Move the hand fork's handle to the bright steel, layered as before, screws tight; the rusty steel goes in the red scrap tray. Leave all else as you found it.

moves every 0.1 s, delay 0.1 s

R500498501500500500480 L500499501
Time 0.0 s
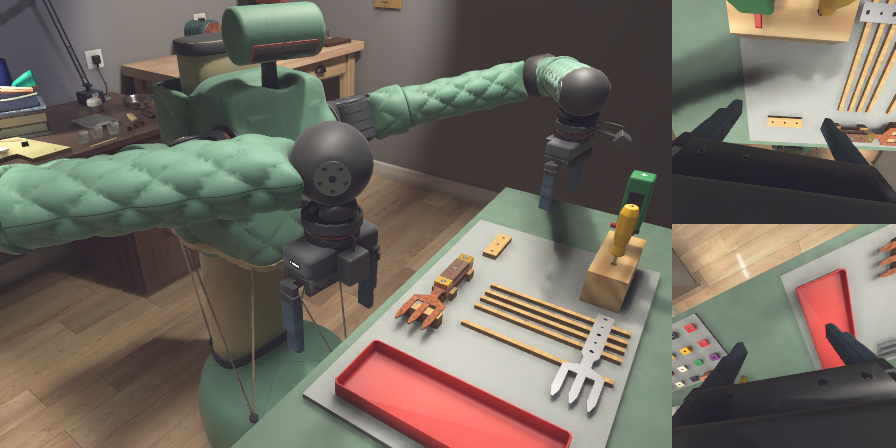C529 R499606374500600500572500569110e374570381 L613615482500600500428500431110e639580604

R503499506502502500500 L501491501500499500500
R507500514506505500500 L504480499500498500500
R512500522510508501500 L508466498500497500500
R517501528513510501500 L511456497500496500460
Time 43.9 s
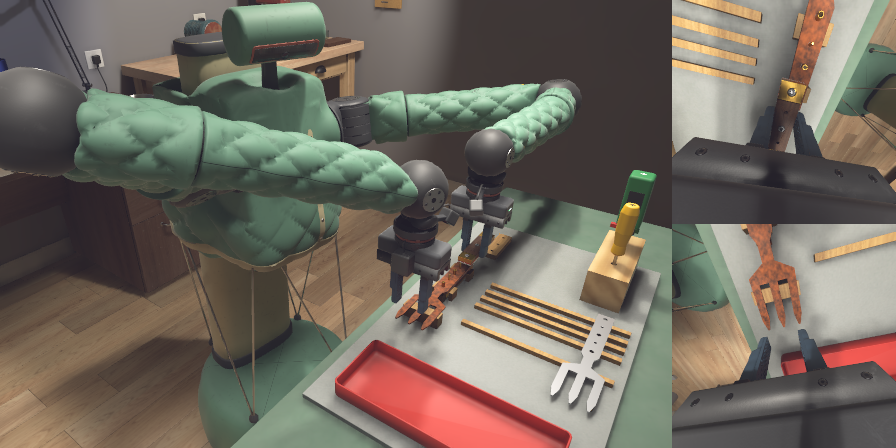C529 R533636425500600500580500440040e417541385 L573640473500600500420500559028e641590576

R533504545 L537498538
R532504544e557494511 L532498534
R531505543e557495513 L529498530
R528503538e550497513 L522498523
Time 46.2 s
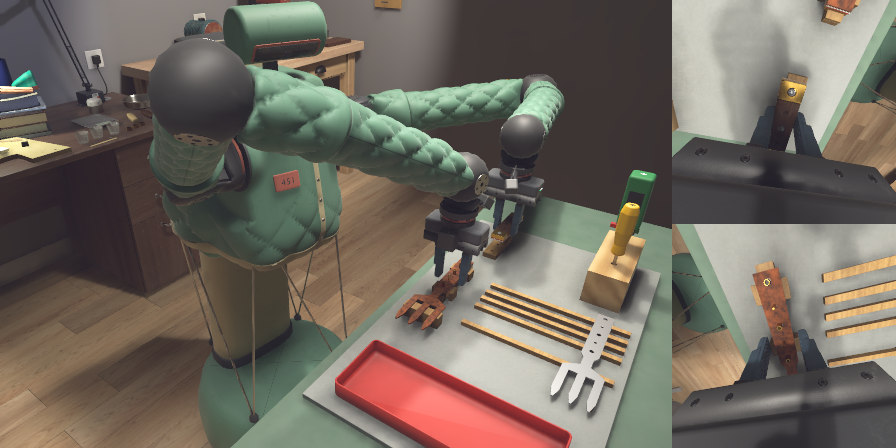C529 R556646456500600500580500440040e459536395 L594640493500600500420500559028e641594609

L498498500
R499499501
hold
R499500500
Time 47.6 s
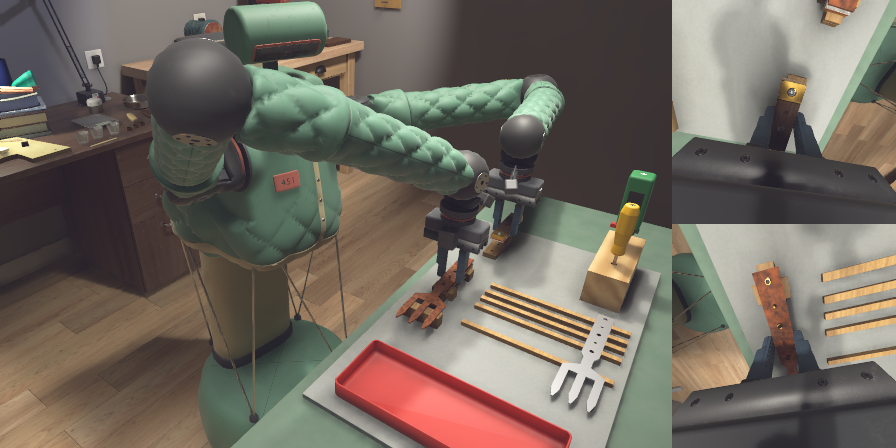C529 R556643456500600500580500440028e458535395 L593641493500600500420500559028e641594609

R496488491500495500500
R493493483500490500500
R490496475500485500500
R488497470500482500500
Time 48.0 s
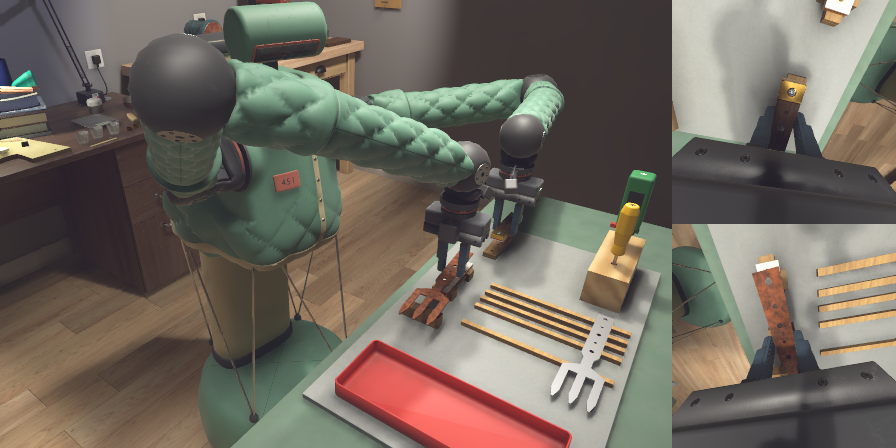C529 R555640452500600500584500446028e454536393 L593640493500600500420500559028e641594609

R487498468499480501500e480517485
R487498468499480501500e480516486
R488497470499481500500e480516487
R488497469500481500500e479517487
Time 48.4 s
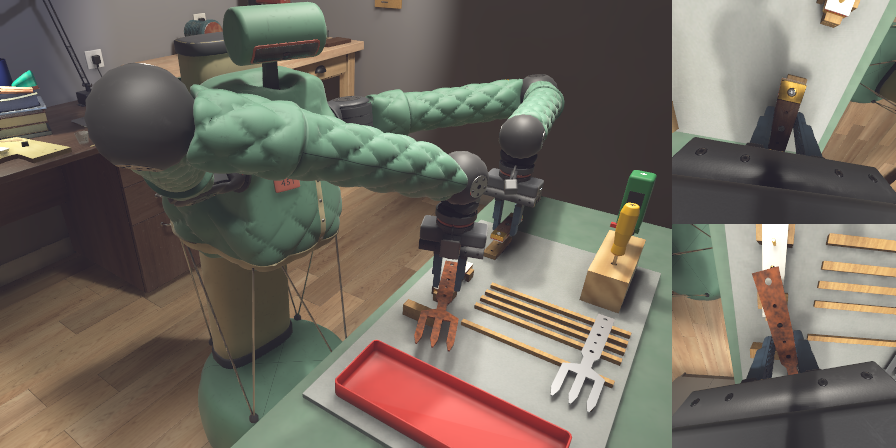C529 R550639439500600500596500471028e443542387 L593640493500600500420500559028e641594610

R488498468500480500500e480517488
R488498468500480500500e481517489
R488498468500480500500e481517490
R487497468499481500500e481517491
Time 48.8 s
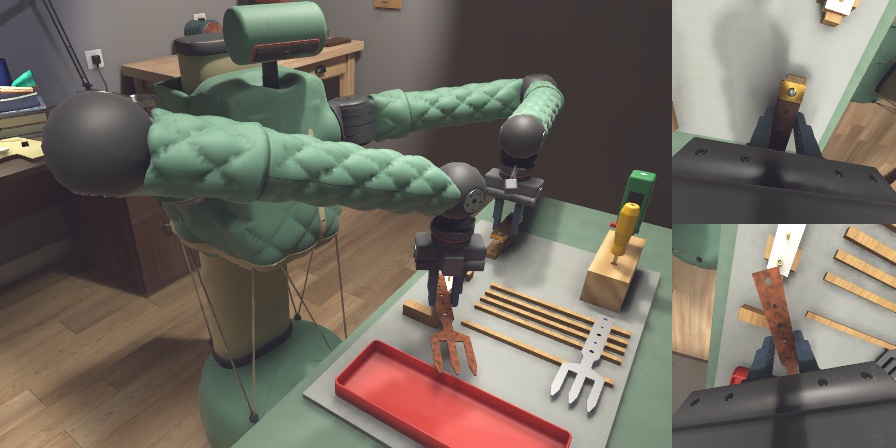C529 R546639426500600500600500499028e433548382 L593640493500600500420500559028e641594610

R488497469499481500500e482515492
R488497469500481500500e483514493
R488498468500480500500
R487498468499480500500
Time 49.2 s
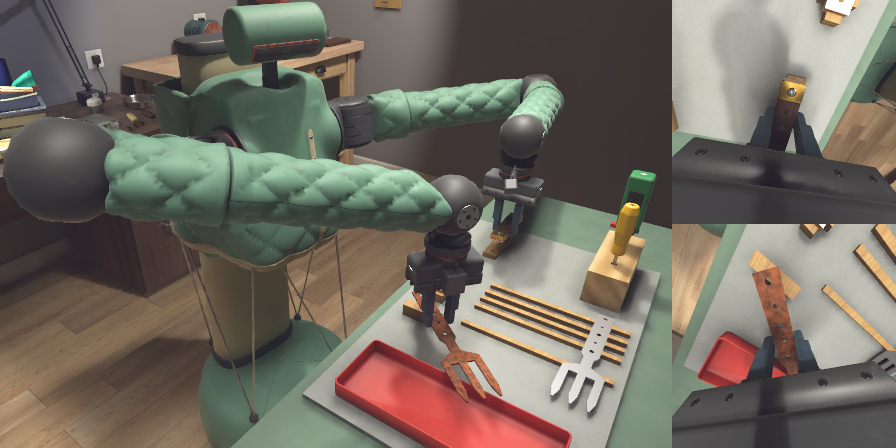C529 R542639413500600500596500527028e423553379 L593640493500600500420500559028e641594610

R487498468499480500500
R488498468500480500500
R488498469500481500500e487512496
R488498469499481500500e488510497
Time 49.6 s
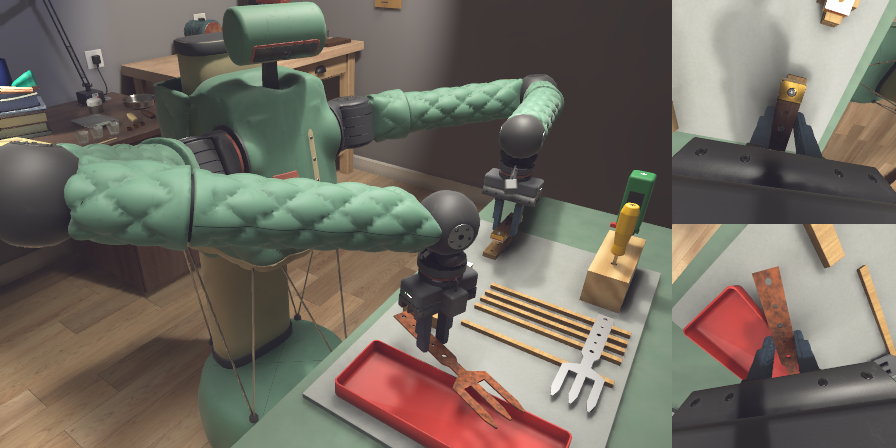C529 R536639398500600501583500556028e413560376 L593640493500600500420500559028e641594610

R488497470499481500500e489510497
R489498472499482500500e491511497
R492497478500487500500e494509497
R494498485500491500500e498506498
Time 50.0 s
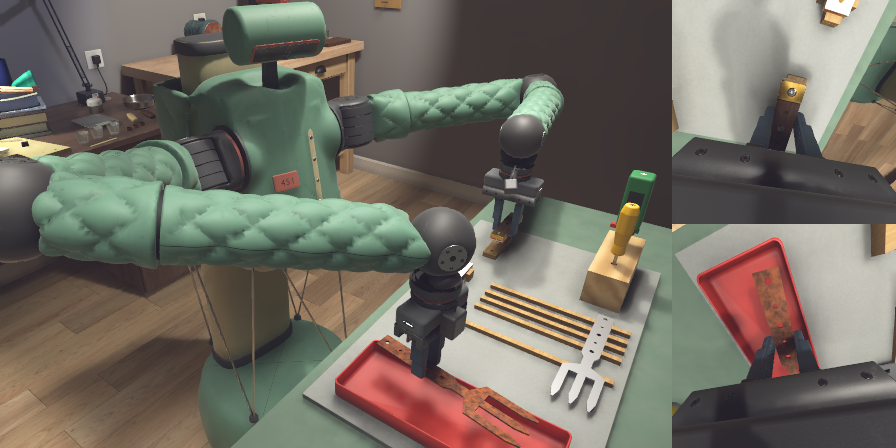C529 R532638387500600500568500574028e408563376 L593640493500600500420500559028e641594610

R496497491499494500500
R498498496
hold
R499498501500500499500
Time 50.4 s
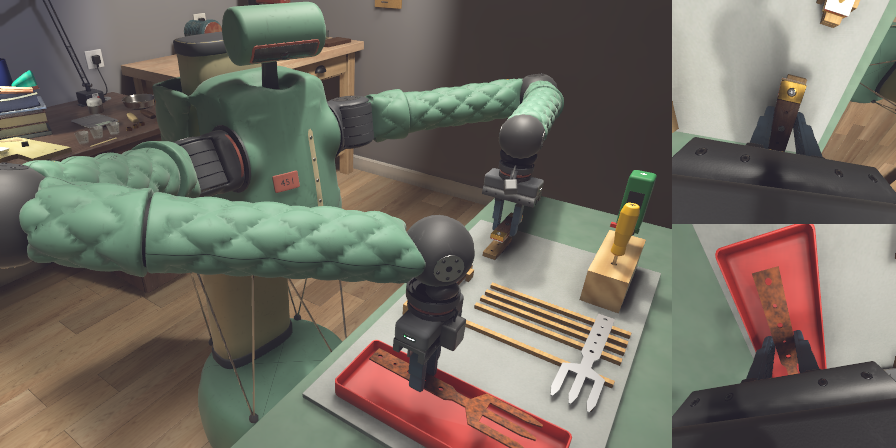C529 R531638382499600500560501580028e406564376 L593640493500600500420500559028e641594610

R499498501
hold
hold
hold
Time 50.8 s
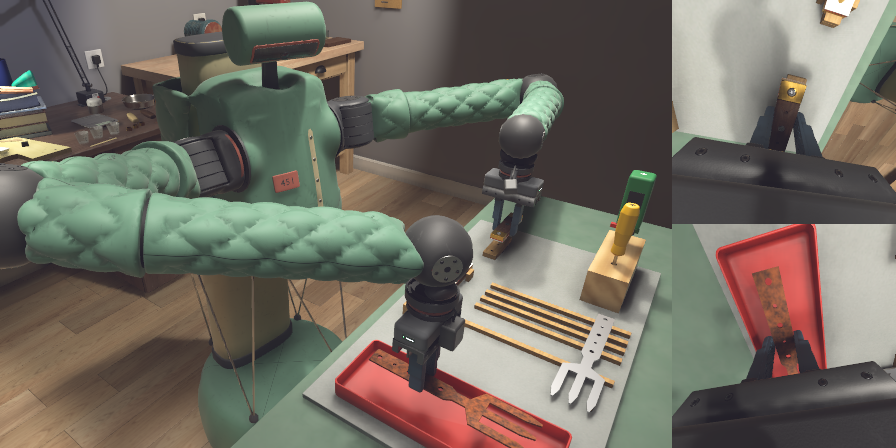C529 R531638382500600500560500580028e405564376 L593640493500600500420500559028e641594610

hold
R500498501
hold
R500498501
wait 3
R499510501
R499521501
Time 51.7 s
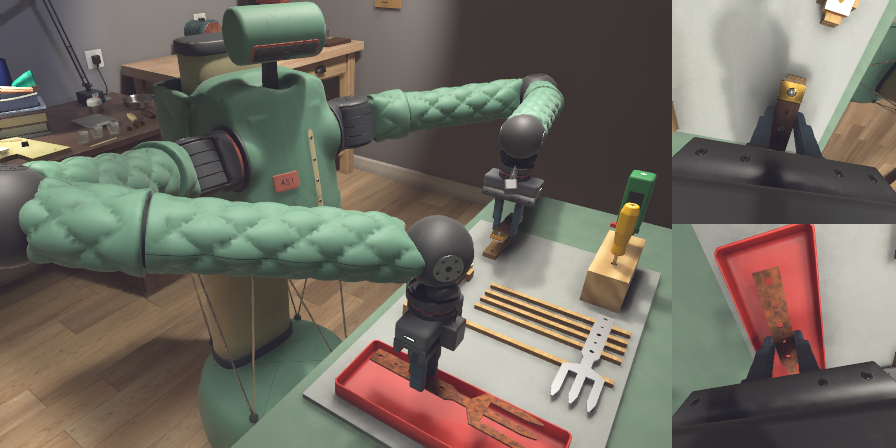C529 R531640383500600500560500580028e406565375 L593640493500600500420500559028e641594610

R499526500
R499524500e510510496
R499517501e508507497
R499511501500499500511e508505498
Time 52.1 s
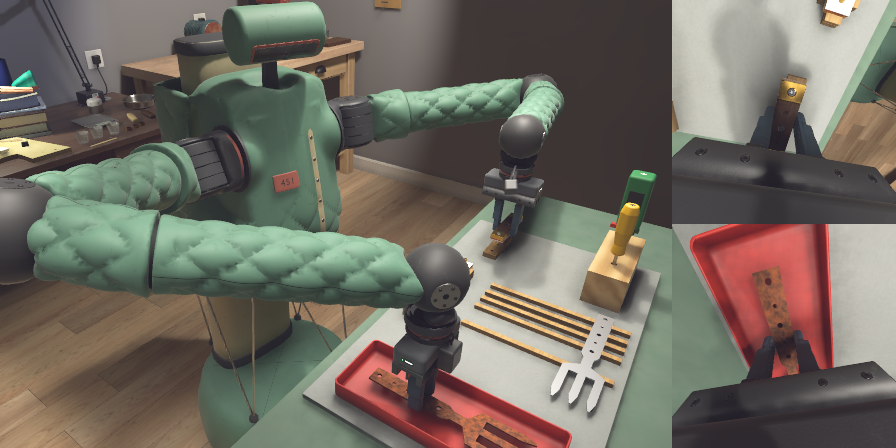C529 R531650383500600500560500580028e407569374 L593640493500600500420500559028e641594610

R500505501 L499498501
R500501501500500500500
hold
R499498500
hold
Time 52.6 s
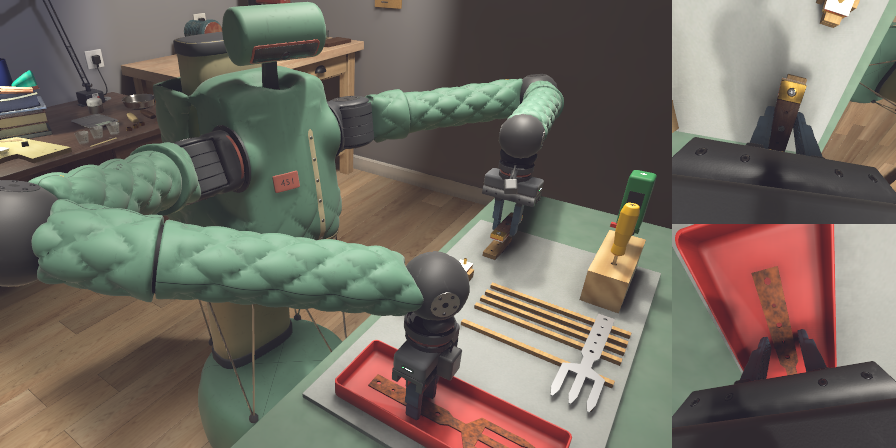C529 R531652383500600500560500580039e408569374 L593640493500600500420500559028e641594610

hold
hold
R499487501
R499476501
R503472502500502500500
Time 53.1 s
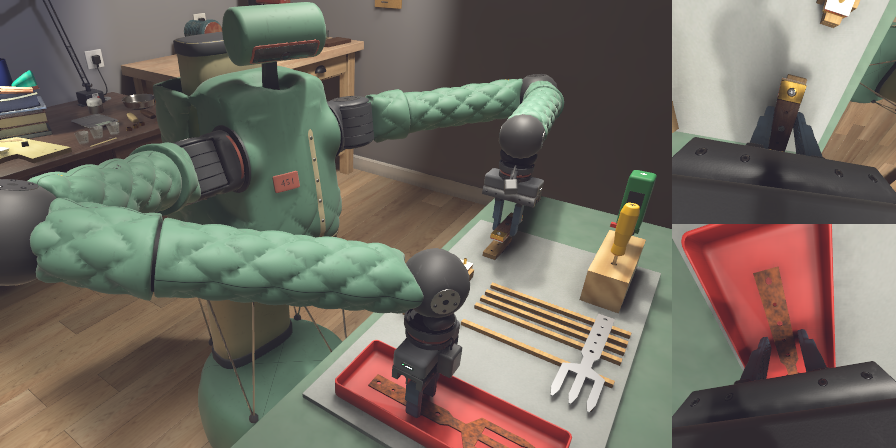C529 R531647383500600500560500580039e407568374 L593640493500600500420500559028e641594610

R508477504500504500500
R517486507500510500500e524490501
R525494511500515500500e533490501
R531498514500518500500e540491501
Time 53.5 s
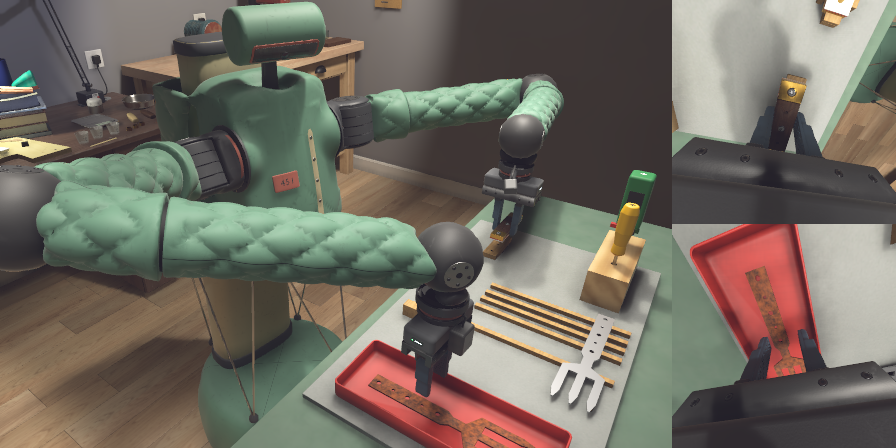C529 R538641385500600500570500572039e414563375 L593640493500600500420500559028e641594610

R533500514500519500500e541495501
R533498514500519500500e542494503
R533499514500519499500e541494504
R533498514500519499500
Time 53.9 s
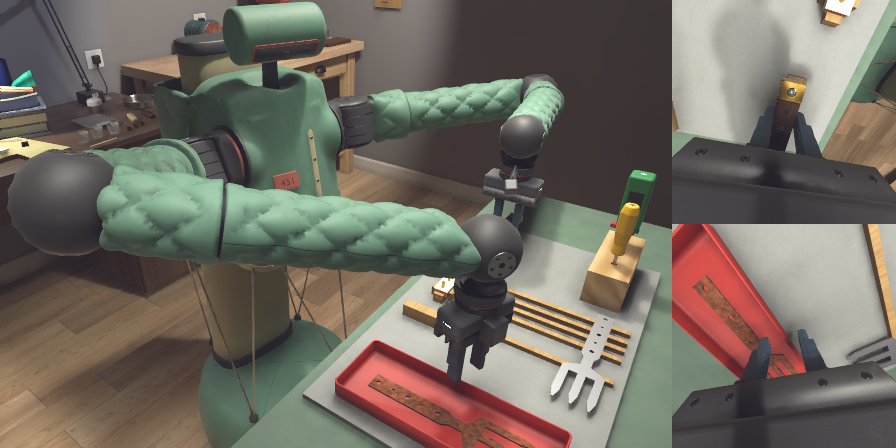C529 R552641391500600500586500551039e428560377 L593641493500600500420500559028e641594610

R533498514500519500500
R533499514500519500500
R534499514499520500500
R533500514499519499500e541496510
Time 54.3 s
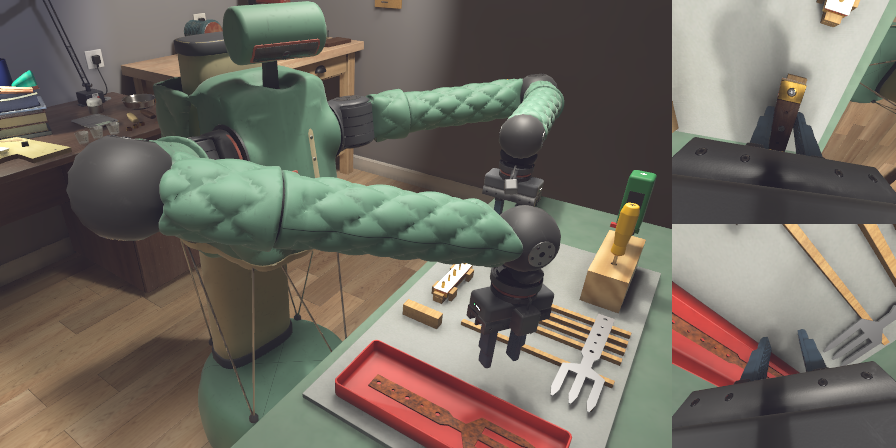C529 R564641396499600500596501528039e440558379 L593640493500600500420500559028e641594610

R532500515500519499500e541497511
R532500514500519499500e540499511
R533500514500519500500e542501512
R532501513500519500500e542502513
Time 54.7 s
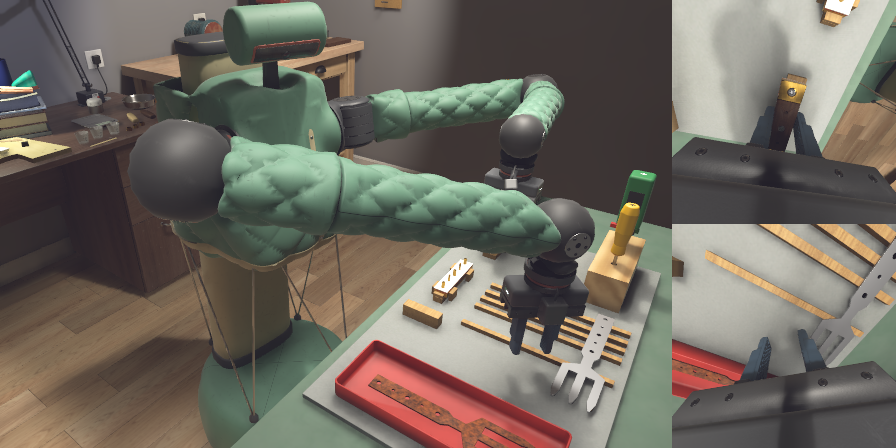C529 R578642402500600500600500501039e455555383 L593640493500600500420500559028e641594610

R533501514500519499500
R533501514500519499500
R533500514500519499500
R532501513500519500500
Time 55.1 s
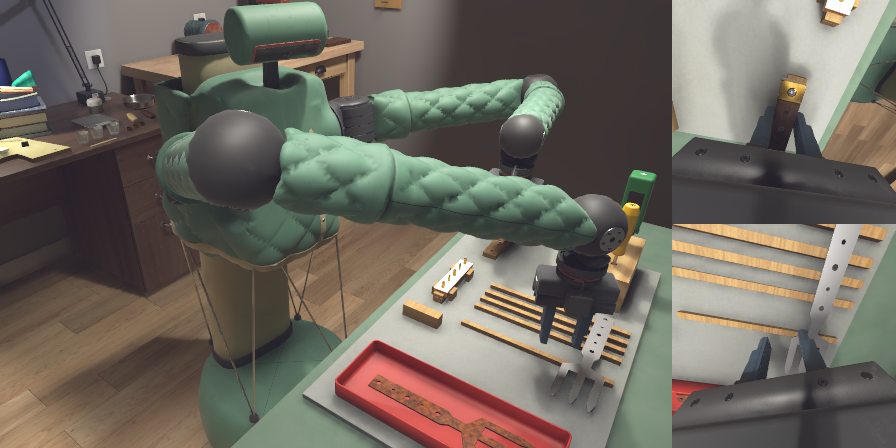C529 R594643408500600500596501470039e473554390 L593640493500600500420500559028e641594610

R532501514500519500500e540505518
R531502513500518500500e539505519
R527501512499516499500
R520501508499512499500
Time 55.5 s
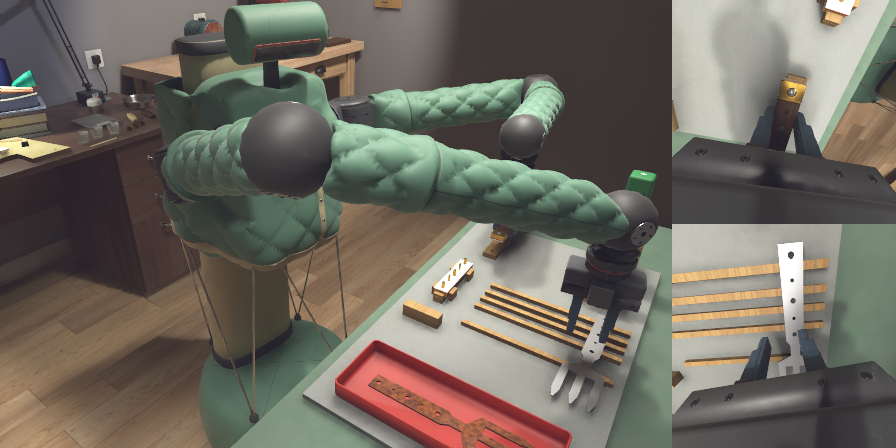C529 R606644413499600501586501449039e483554396 L593640493500600500420500559028e641594609

R512499505500507499500
R505499502500504499500
R502499502500502500500
R500498501500501500500
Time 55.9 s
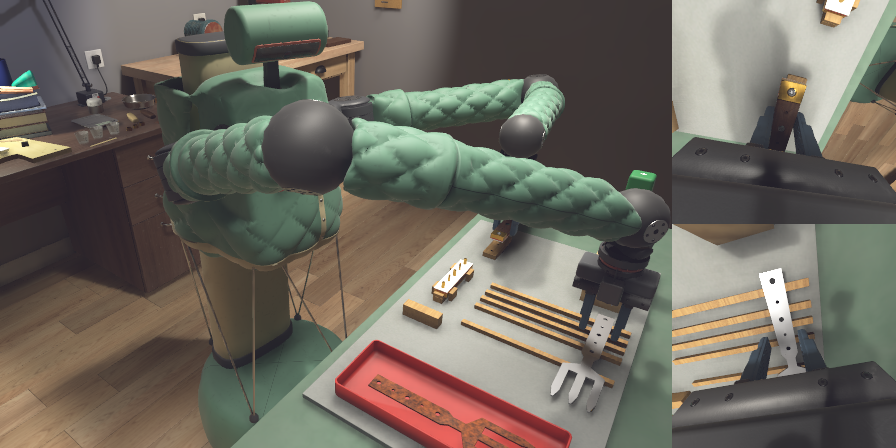C529 R611645415500600500581500441039e489554400 L593640493500600500420500559028e641594609

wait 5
R498499500
hold
hold
R498498500
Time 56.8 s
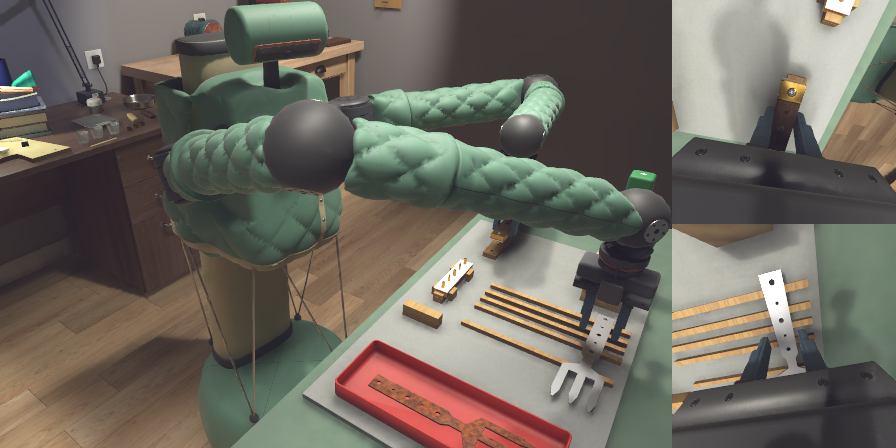C529 R611645415500600500580500440039e489554400 L593640493500600500420500559028e641594609

hold
R498500500
R498507499
R498514498500501500500
R498514498
R499509500
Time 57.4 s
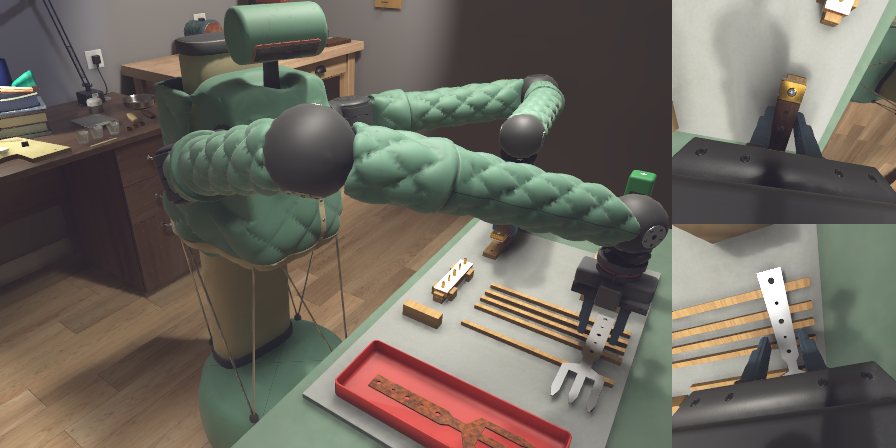C529 R611649414500600500580501440039e490556399 L593640493500600500420500559028e641594609

hold
R499500501
hold
R499499500500500500480
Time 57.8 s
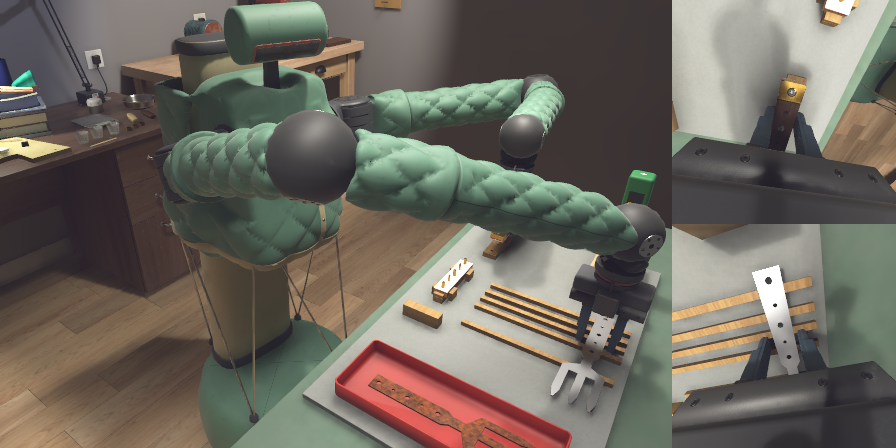C529 R611651415500600500580500440039e490557399 L593640493500600500420500559028e641594609

hold
hold
hold
hold
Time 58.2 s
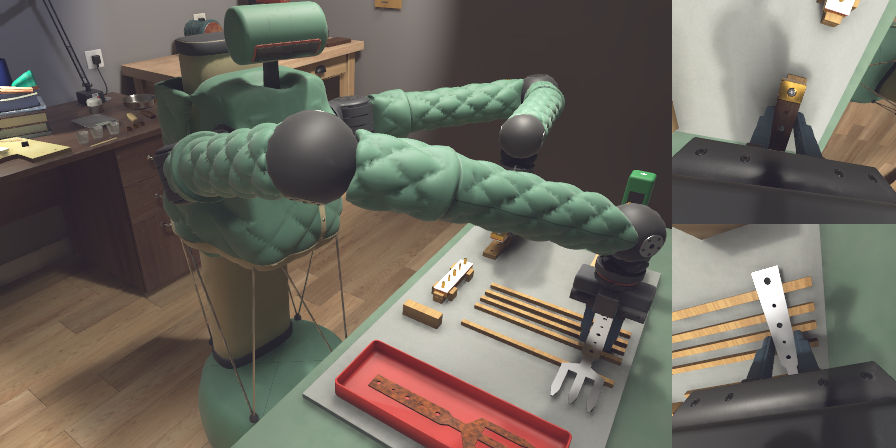C529 R611651415500600500580500440028e490557399 L593640493500600500420500559028e641594609

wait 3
R498489500
R498479500
R494472503e498491504
R487472509
R475481518
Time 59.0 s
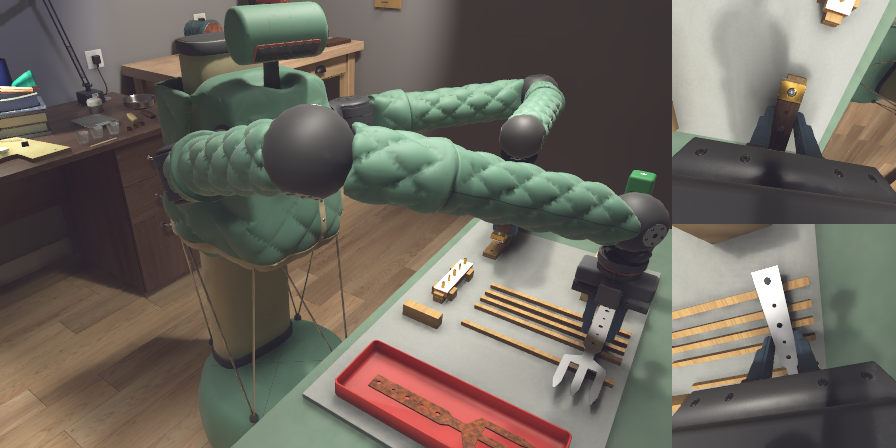C529 R609643415500600500580500440028e487552399 L593641493500600500420500559028e641594609

R464491526
R456497531500500500500e479488494
R454498534e478485496
R454498535e480486497
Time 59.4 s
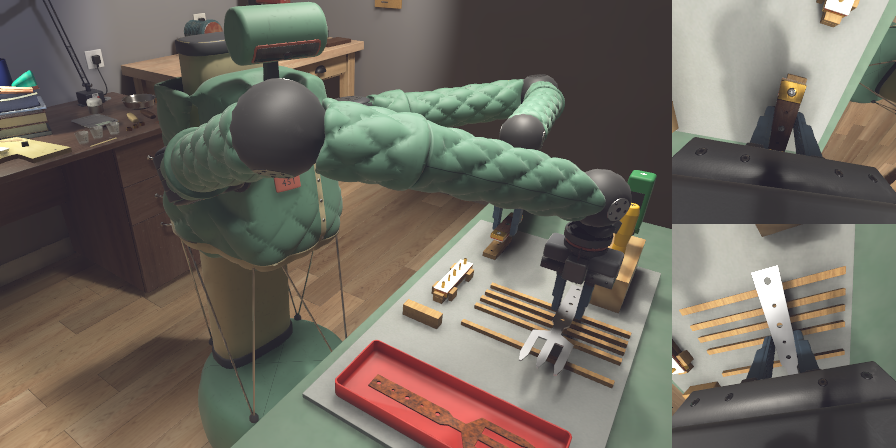C529 R597640424500600500580500440028e479546397 L593640493500600500420500559028e641594609

R453498535e480488497
R453498535e481489498
R454499534e482490499
R455498533e484491500
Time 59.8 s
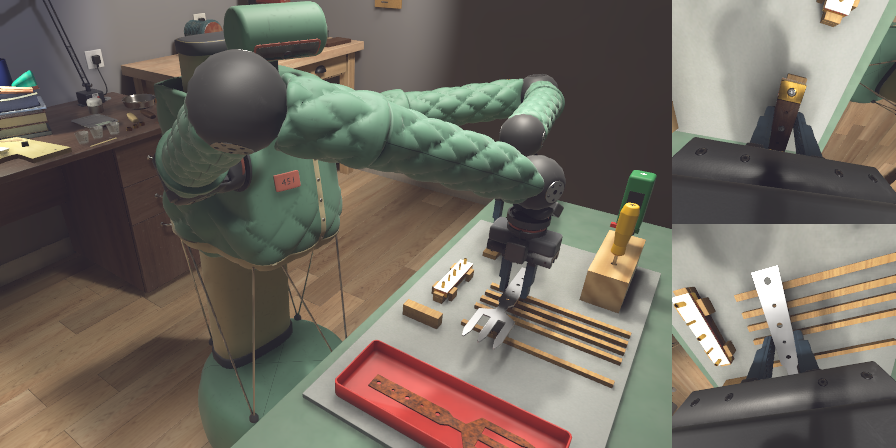C529 R577640440500600500580499440028e465537397 L593640493500600500420500559028e641594609

R456498532e485491500
R463498528e490493500
R472500521e494497500
R480501514e498500500
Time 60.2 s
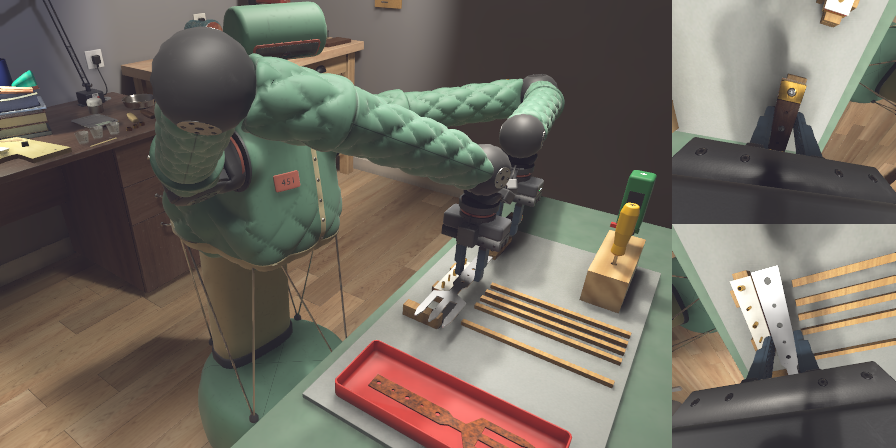C529 R560640452500600500580500440028e459532397 L593640493500600500420500559028e641594609

R487502509
R493501505
hold
R498499501
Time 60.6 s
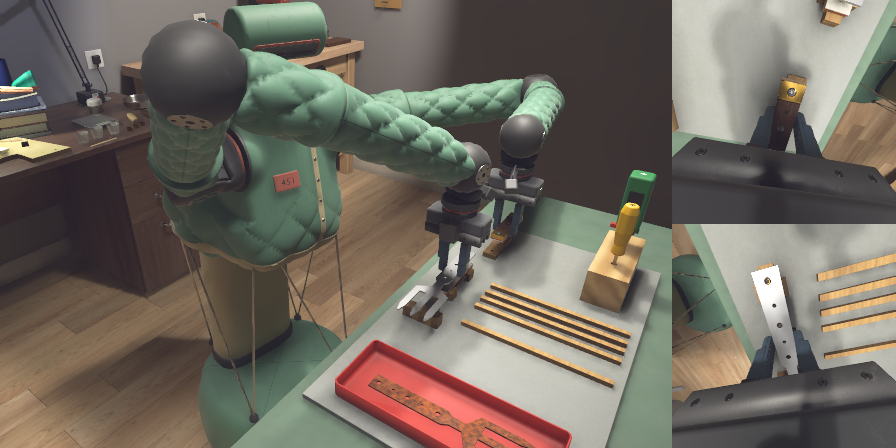C529 R556641456500600500580500440028e458532397 L593640493500600500420500559028e641594609

R498498500
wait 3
R499500500
R499502500
R499503500
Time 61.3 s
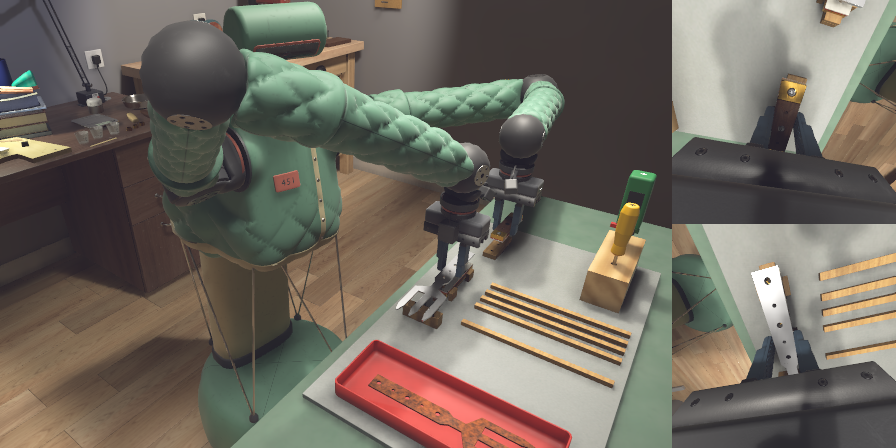C529 R556642456500600500580500440028e458532397 L593640493500600500420500559028e641594609

R499502500
R499502500
R499501500
hold
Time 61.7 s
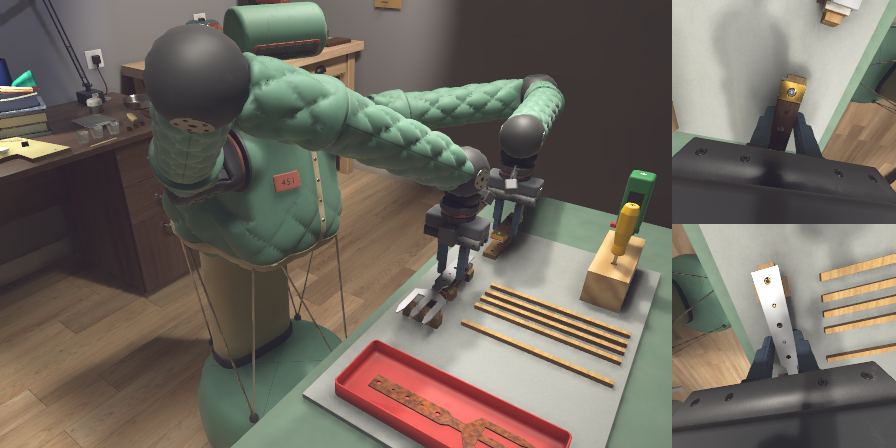C529 R556644456500600500580500440028e459533397 L593640493500600500420500559028e641594609

hold
hold
R498501500
R498503500
R499504500
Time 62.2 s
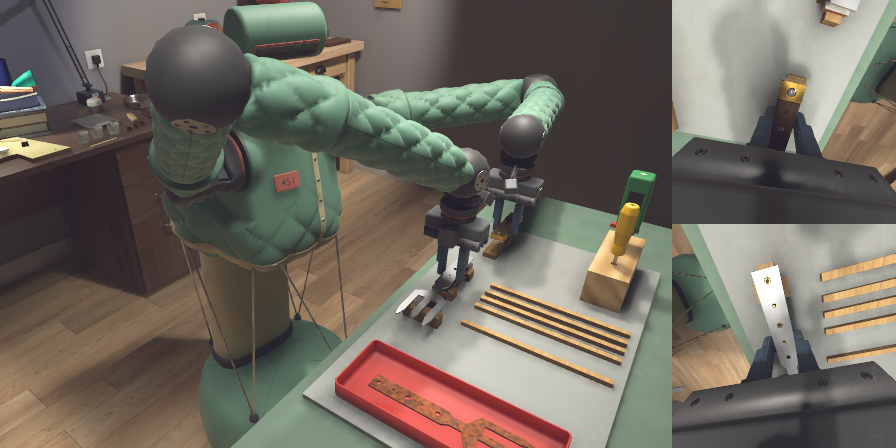C529 R556644456500600500580500440028e459533397 L593640493500600500420500559028e641594609

R499503500
R499503500
R498502500500500500511
hold
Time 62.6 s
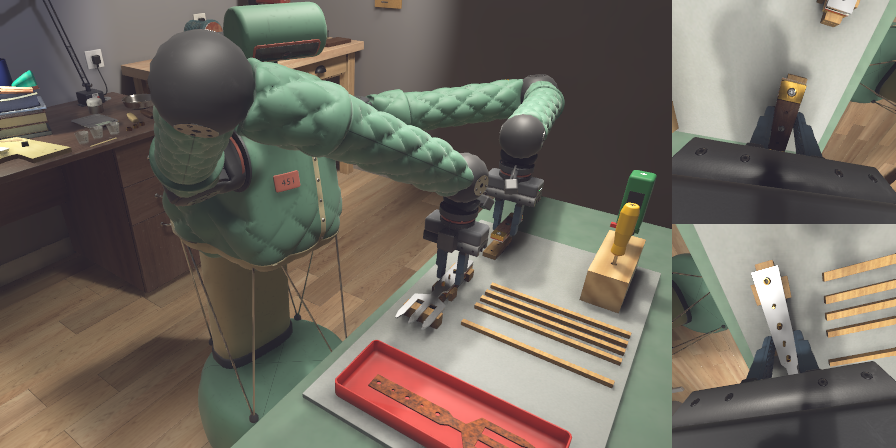C529 R556646456500600500580500440028e460534396 L593640493500600500420500559028e641594609

hold
R499499500
hold
hold
hold
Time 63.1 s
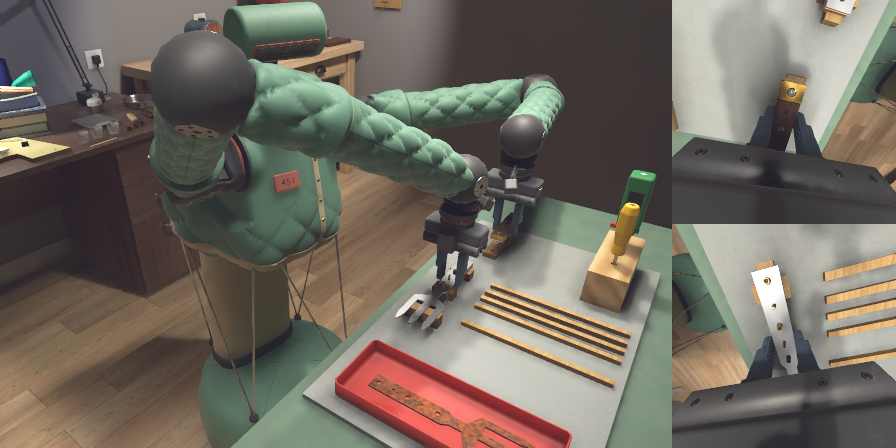C529 R556647456500600500580500440039e460534396 L593640493500600500420500559028e641594609

hold
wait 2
R498488500
R496477497e492494501 L498498498
R490474489 L492498490
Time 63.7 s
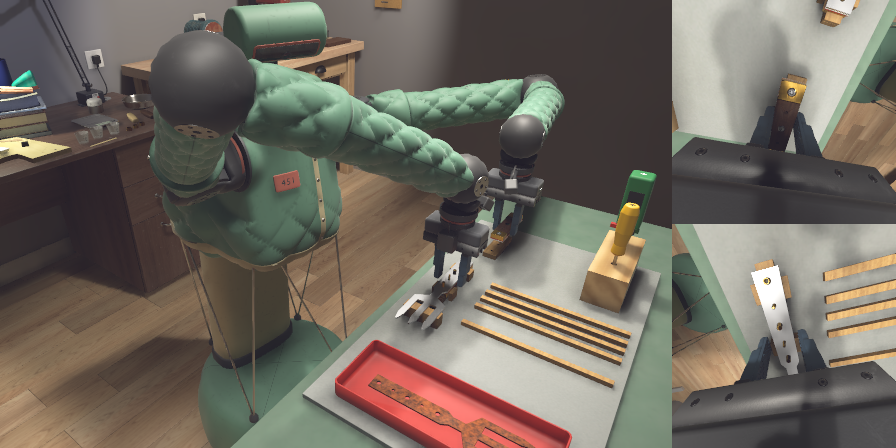C529 R556645456500600500580500440039e459534396 L593640493500600500420500559028e641594609

R482478479 L486498479
R474484467 L479498466
R469487460e455507485 L475498458e503495446
R466488457e452508486 L472498455e501494441
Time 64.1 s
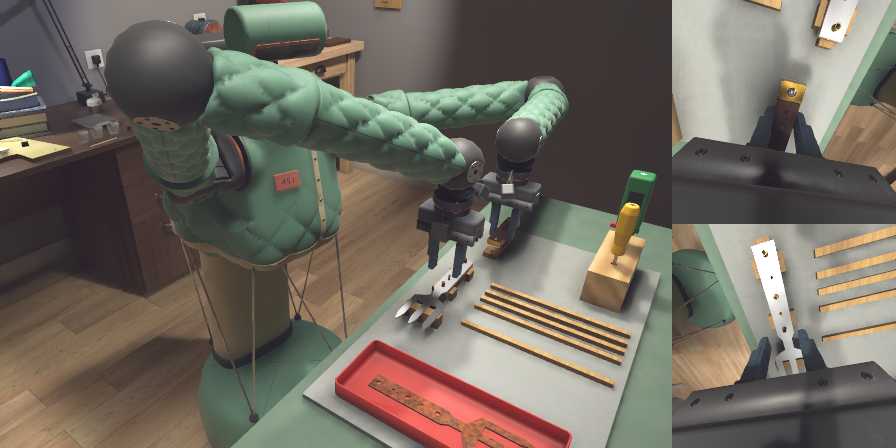C529 R548636445500600500580500440039e441533392 L587640483500600500420500560028e642592592

R466487459e453509488 L473497456e498495442
R466487458e452512488 L472497455e496498441
R466488458e452515490 L473498455e494498441
R466487457e453516491 L474498458e492499446
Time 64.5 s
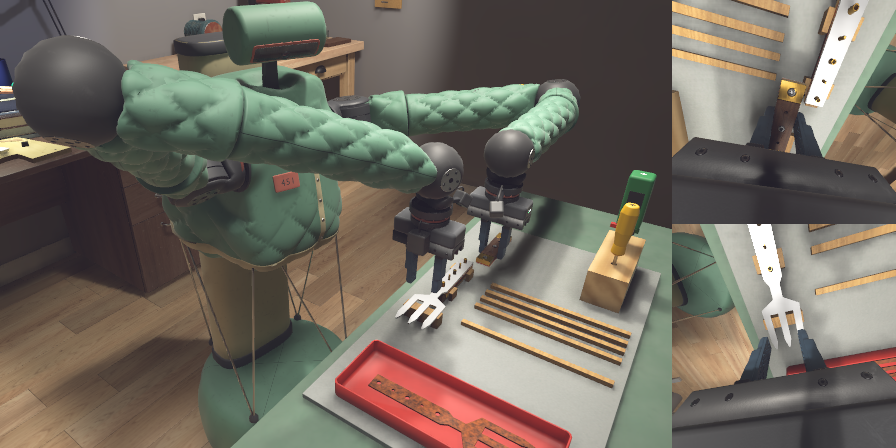C529 R535632428500600500580500440039e419536388 L577640465500600500420500559028e641590569

R467488459e456519492 L478498465e492500455
R470488463e460529488 L484497475e493501467
R474490467e465532488 L490498484e495502478
R479491473 L495498491
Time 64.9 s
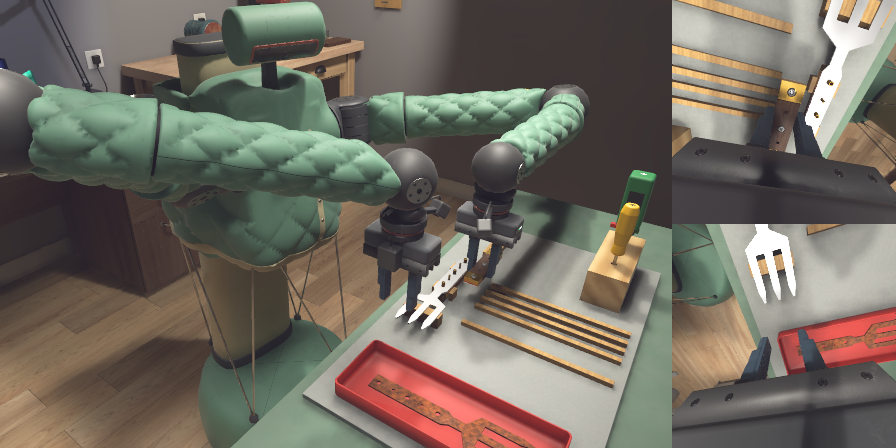C529 R522627411500600501580500440039e399546384 L569640451500600500420500559028e638589555

R486493482 L497499496
R493495492
hold
hold
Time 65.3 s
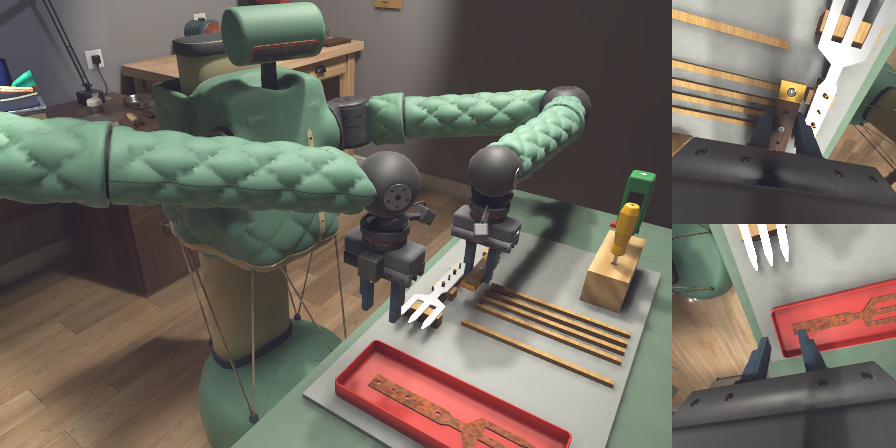C529 R517625404500600501580500440039e394549384 L567640449500600500420500559028e638589554

hold
L500498501
hold
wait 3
R501498503 L501498503
